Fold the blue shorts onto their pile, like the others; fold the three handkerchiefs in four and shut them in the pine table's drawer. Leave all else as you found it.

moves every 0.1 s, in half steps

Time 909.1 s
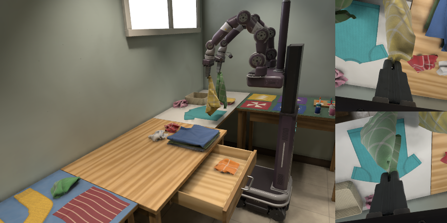C519 R599581713483598500446490417002e666485712 L571581671491599510445503417002e627483643

B567499500
B567499500
B566499500
L504498500 B564500500
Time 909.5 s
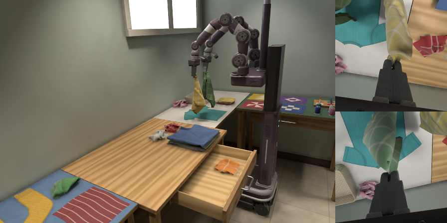C519 R574581729483598500446490417002e642485729 L546581687491599510445503417002e603483660

B561500500
B557499500
B553499500
B549500500
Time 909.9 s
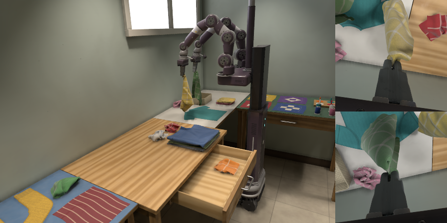C519 R551581745483598500446490417002e621485743 L523581703491599510445503417002e582483674

B544500500
B538500500
B532500500
B525499500
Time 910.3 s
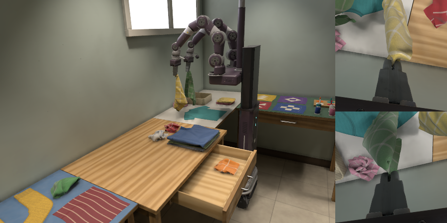C519 R539581753483599500446490417002e607485752 L510582711491599510445503417002e567483683

B518499500
B511500500
hold
hold
